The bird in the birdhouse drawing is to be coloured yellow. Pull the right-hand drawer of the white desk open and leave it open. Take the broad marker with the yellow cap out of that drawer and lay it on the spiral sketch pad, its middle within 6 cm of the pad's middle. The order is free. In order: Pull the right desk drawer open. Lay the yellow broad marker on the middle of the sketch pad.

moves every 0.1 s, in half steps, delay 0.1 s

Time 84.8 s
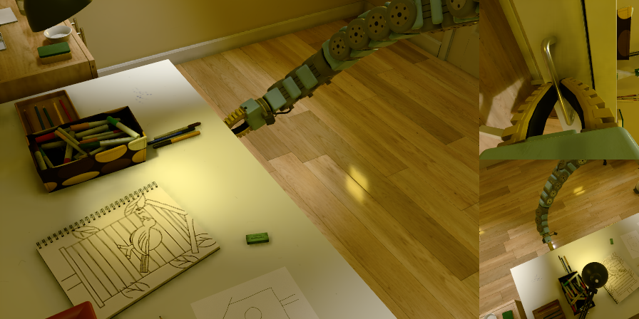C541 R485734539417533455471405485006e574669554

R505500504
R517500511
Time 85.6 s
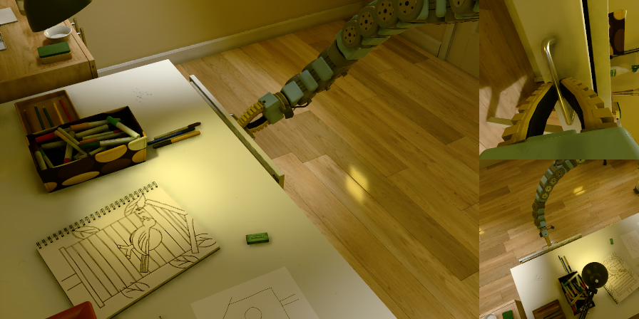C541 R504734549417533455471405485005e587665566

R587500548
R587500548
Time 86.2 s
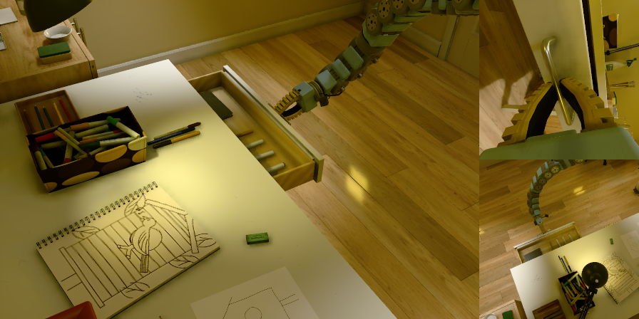C541 R530734563417532455471405485005e603662576

R566500536
R554500532
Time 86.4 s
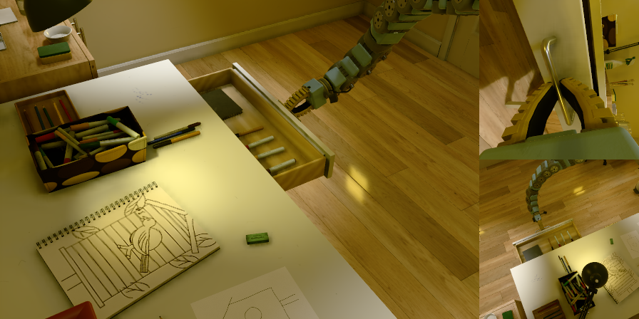C541 R539734568417532455471405485005e611662579

R546500526
R535500520500500500500
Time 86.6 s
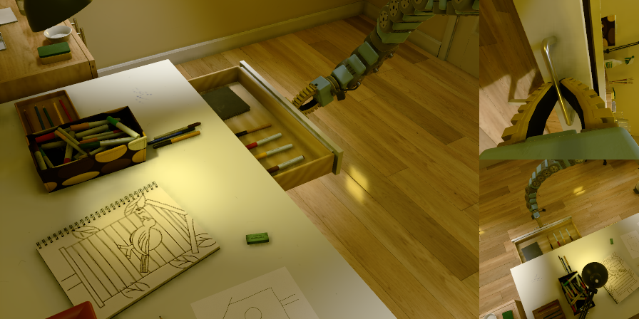C541 R544734571417533455471405485005e615662580

R525500514
R512500509
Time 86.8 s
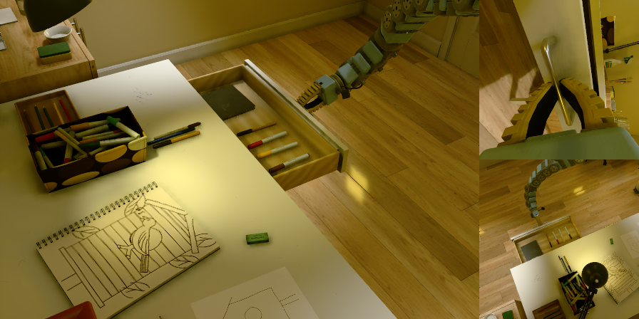C541 R547734572417532455472405485005e617662580

R505500504
hold
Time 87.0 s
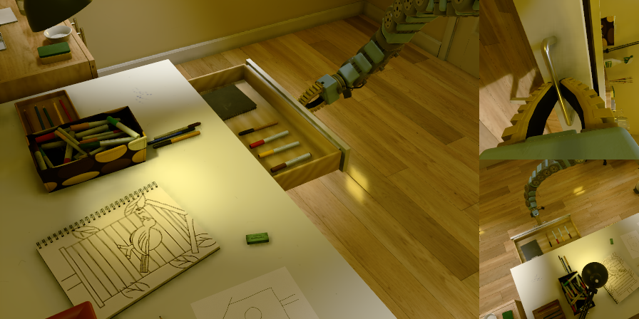C541 R547734572417532455471405485005e617662580

hold
R501500503500500500529
hold
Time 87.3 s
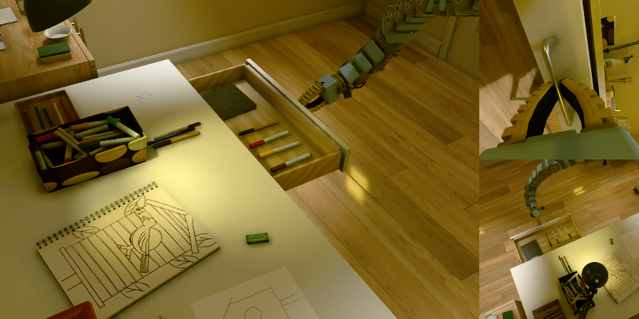C541 R547734572417532455471405485005e617662580

hold
hold
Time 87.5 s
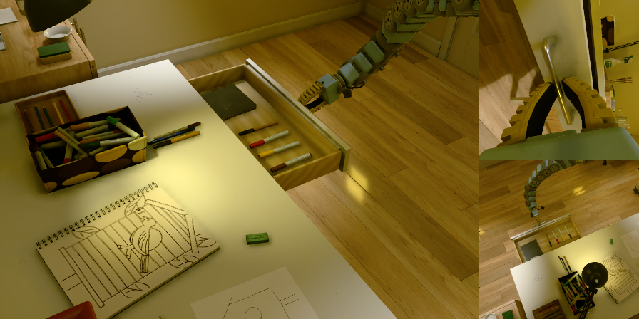C541 R547734573417533455471405485032e617662580

hold
hold
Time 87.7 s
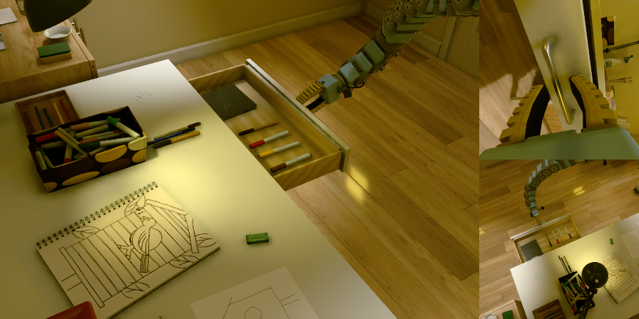C541 R547734573417532455471405485036e617662580

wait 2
Re510502497
hold
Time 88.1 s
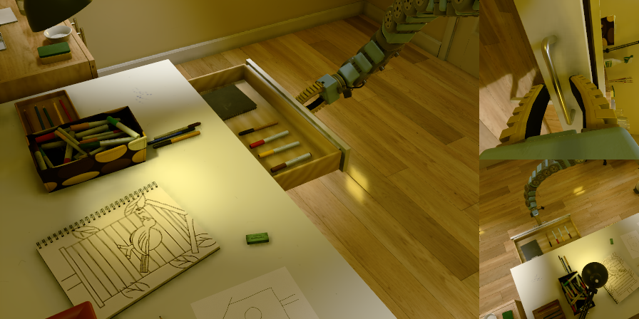C541 R547734573417532455471405485036e617662580

Re513504494
R508496507
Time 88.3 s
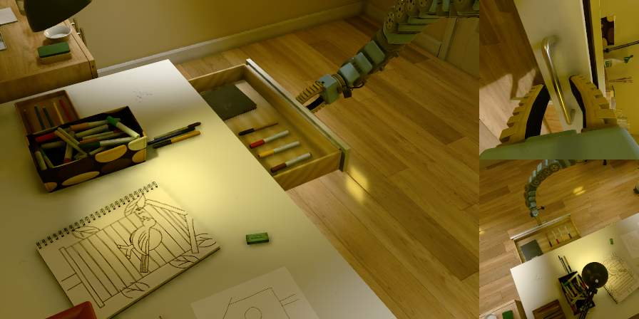C541 R547734573417532455471405485036e619663579

R531490520
R540484537
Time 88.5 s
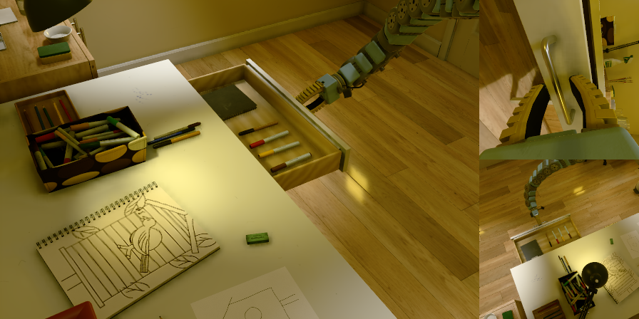C541 R548734573417532455471405485036e620663579

R543482549
R540484552
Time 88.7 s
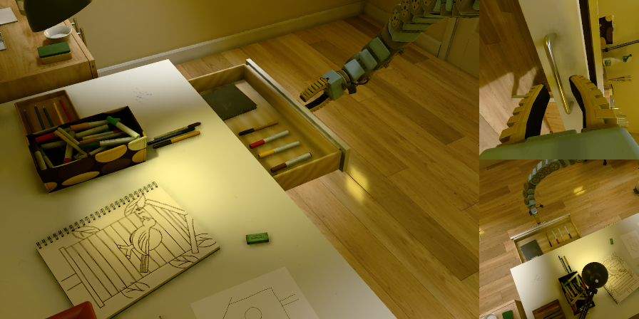C541 R553732577417533455471406484036e623662581

R537484555504498500500
R531484553513496499500
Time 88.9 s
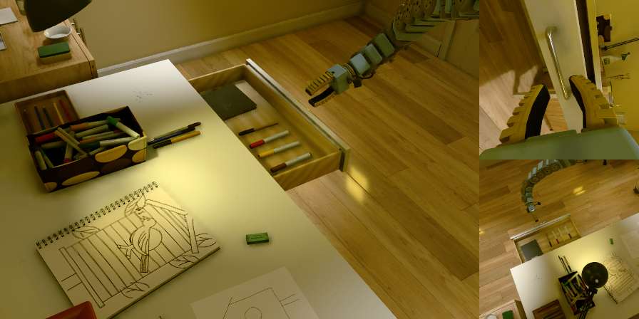C541 R557730583417533455471406485036e626663581

R519486546518496498500
R508490529518496498500e496518477
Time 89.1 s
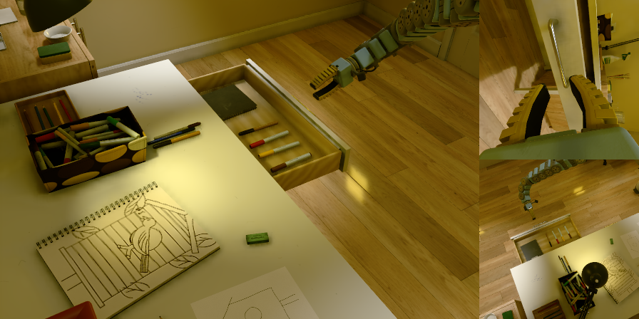C541 R561728589418536455470407480036e627665579

R506490517518494498500e497530464
R502494505516494498500e500522472
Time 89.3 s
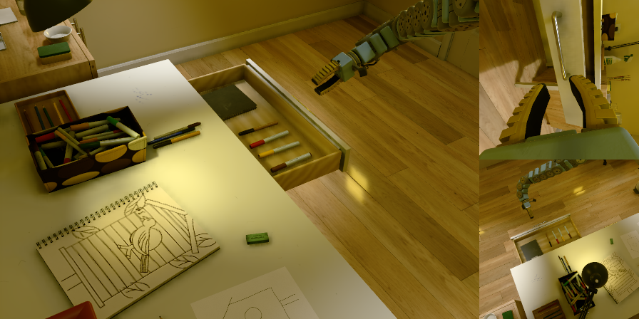C541 R563726594419540457470409472036e627666578

R503490514518496498500
R499478515518498498500
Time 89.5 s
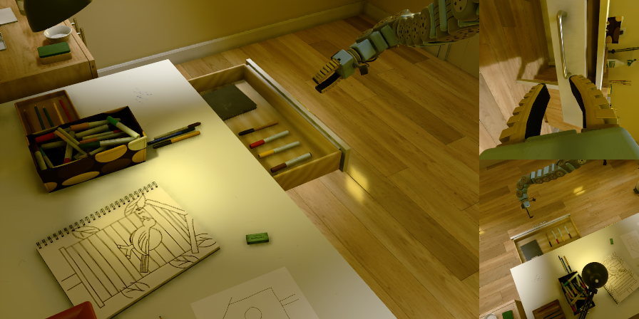C541 R563725595421545458469412464036e627669573

R496468511520498499500
R495460509520498499500
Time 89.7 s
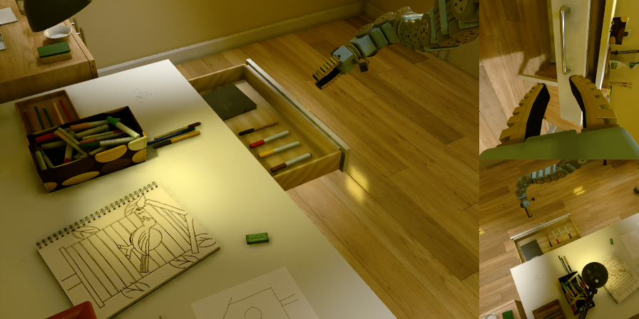C541 R563723597422549461468415457036e628671570

R486456492509504499500
R477452470498510499500e520512454
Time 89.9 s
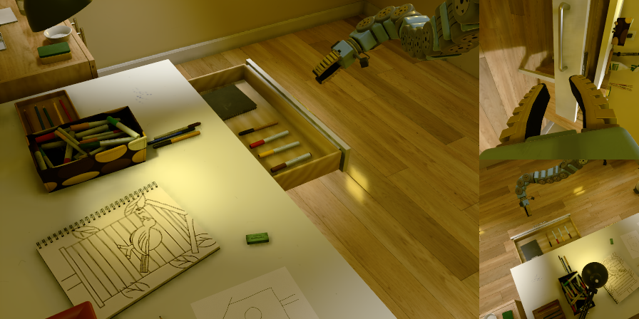C541 R563719597423552463468418452036e628672568

R474454456492512499500e527506452
R472452451482516495500e525504452
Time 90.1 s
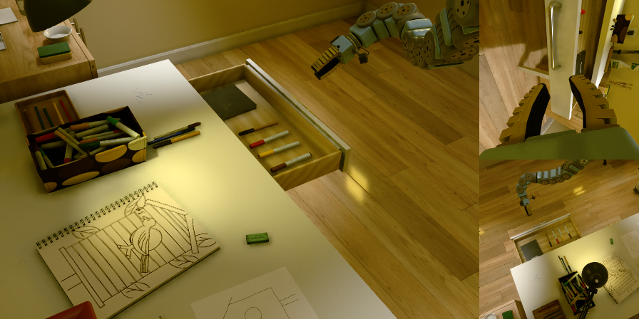C541 R560714593422552466465418454036e630673560

R477464448474518496500e516512457
R481474454469520497500
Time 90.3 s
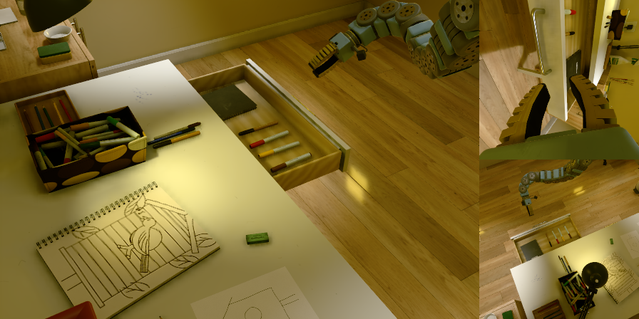C541 R558709589421553468461417460036e632674558

R482482459468518494500
R484482464469518492500
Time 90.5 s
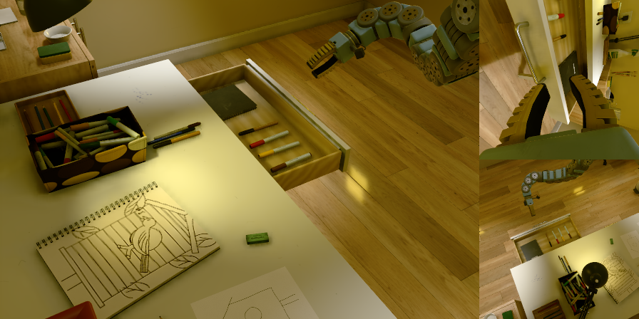C541 R555706583420551468455414476036e633676552

R485484466469518492500
R488490465469516490500
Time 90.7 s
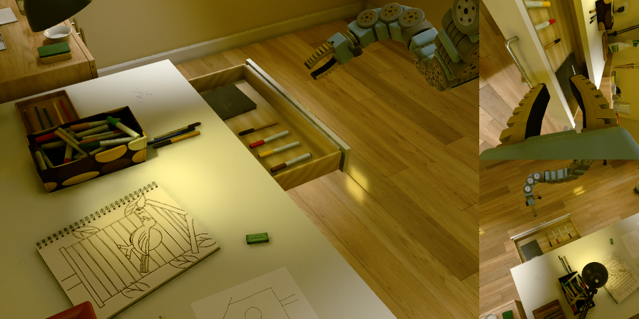C541 R554704580419550468452413486036e633677550

R487492467470516489500
R485490471470516489500
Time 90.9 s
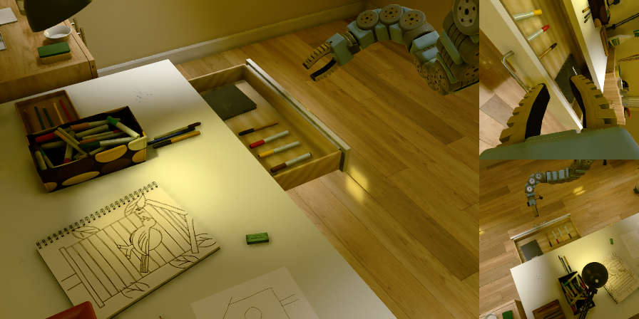C541 R552703575419550468447415503036e633678546

R487490472473516487500
R488492470473516486500
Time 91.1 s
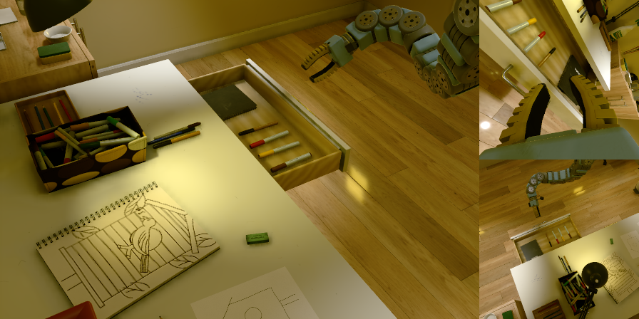C541 R551702573420550468444418513036e633678546

R489496468472516485500
R488496470472516485500e502498490
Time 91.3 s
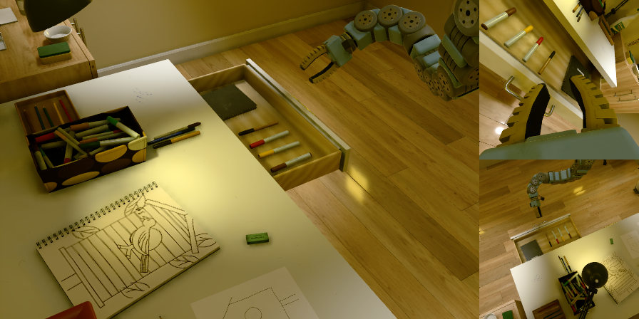C541 R550701569421551468440424525036e632678544

R487496472474516484500
R490498470475516482500
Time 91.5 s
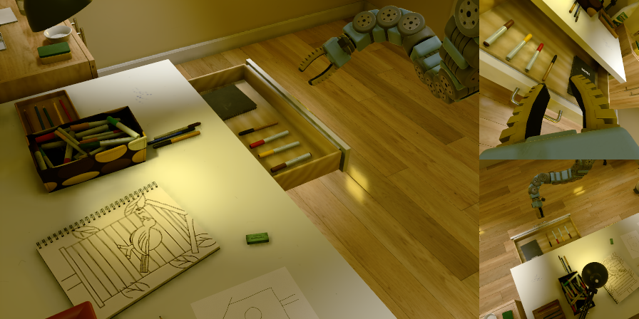C541 R548701566422553467438431537036e632678542

R488498470476516480500
R487498472477518481500
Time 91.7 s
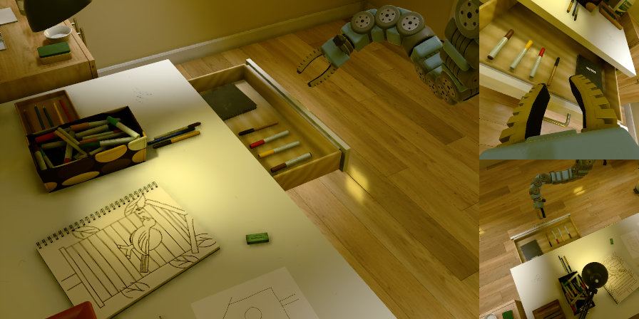C541 R547700562423555467436439547036e632678541

R489500472478518479500
R490504470479518477500
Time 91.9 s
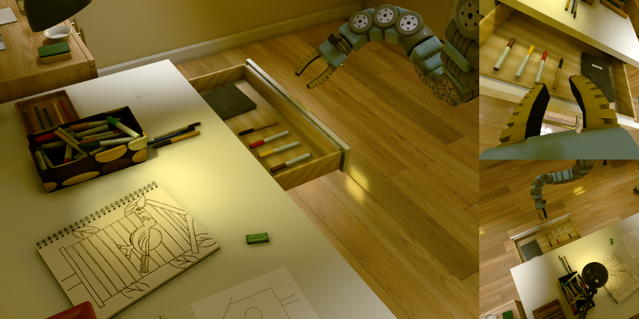C541 R545700559426559468435449557036e631677540

R487502472481518478500
R490502470483518476500e491486496
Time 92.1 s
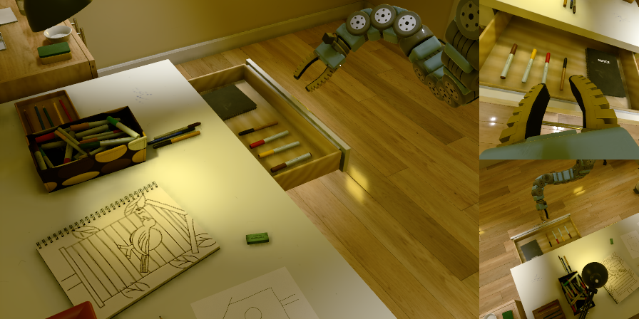C541 R544700555430564468436462567036e629676538

R490504470484518475500e496478505
R489506472487520473500e495474507
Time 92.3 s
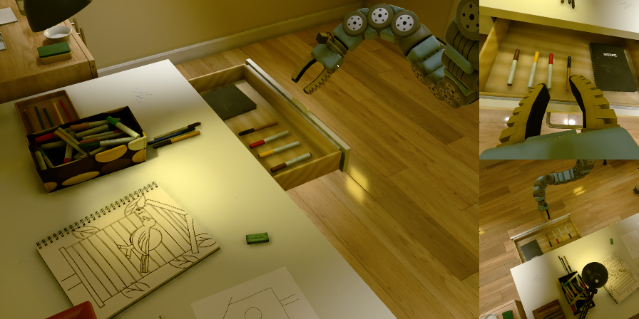C541 R543700553432567469437470572036e629675538

R488504474488520474500e487476506
R488506474491520473500e481478505
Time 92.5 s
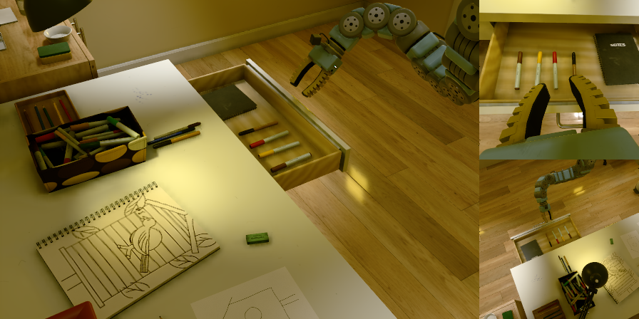C541 R542701550438572471441481578036e628672539

R490508477496520473500e479472509
R487510472496520473500e477468510
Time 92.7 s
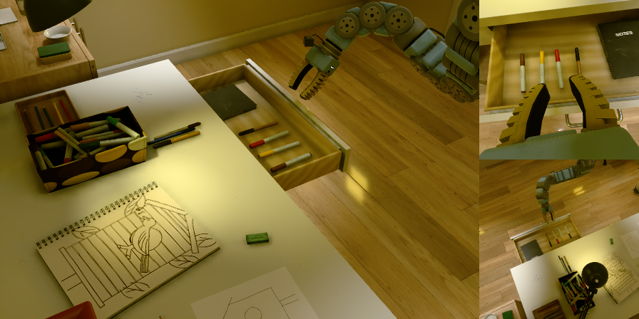C541 R541702547443578473446489583036e626669540

R485516466497518473500e469476503
R475530448500512483500e468500483
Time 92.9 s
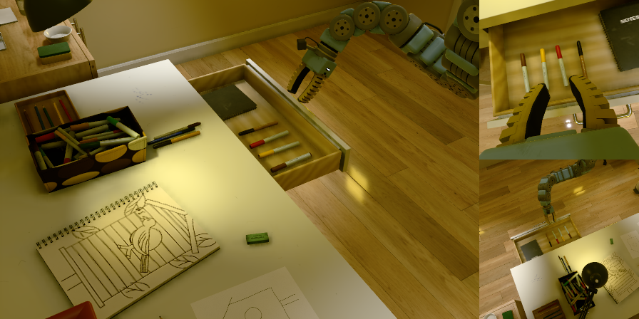C541 R539703543450583476452496587036e623666541

R468546432e474522467
R473560436e482534459
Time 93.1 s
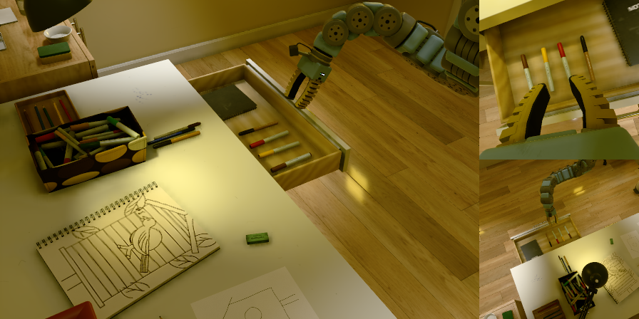C541 R537706538455587478456500590036e620665539

R482564452e486540458
R487554472
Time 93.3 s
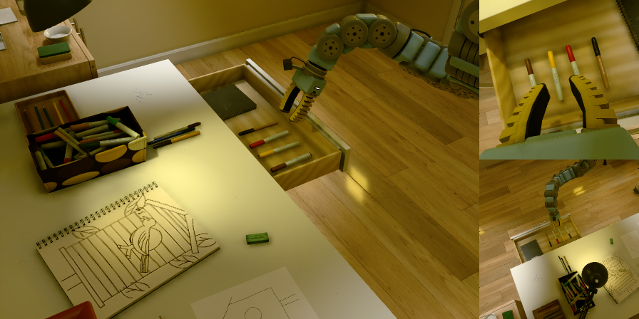C541 R533715530456587478456500590036e616671532

R494536487
R501520496
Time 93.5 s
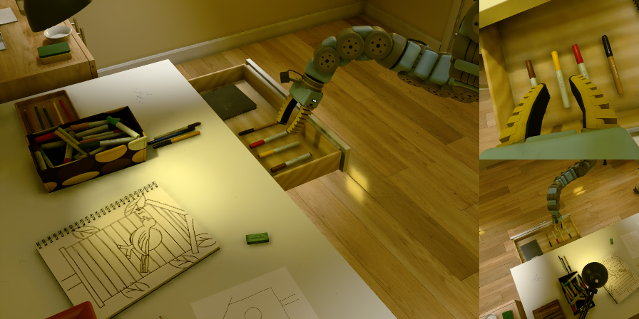C541 R531719527455587478456500590036e616673531

hold
hold
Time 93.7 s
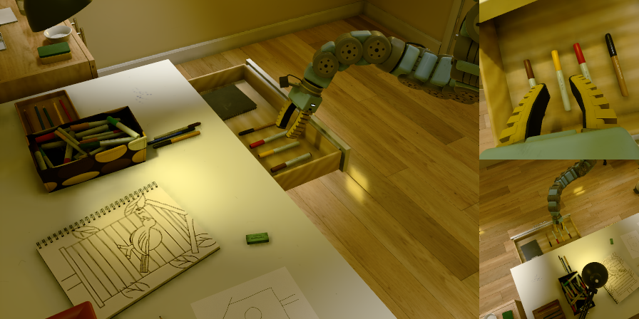C541 R531722527455587478456500590036e616674530

R500502500
R494516498
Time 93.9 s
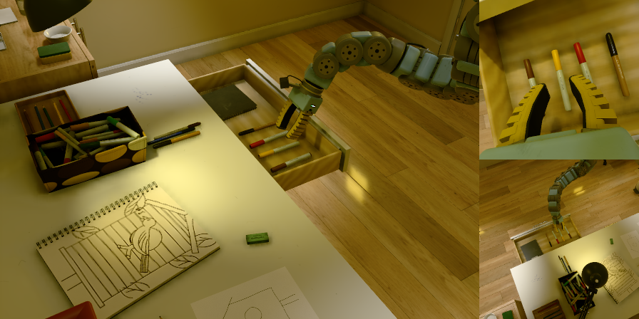C541 R531722526455587478456500590036e616674530

R490532494
R488542491500502500500
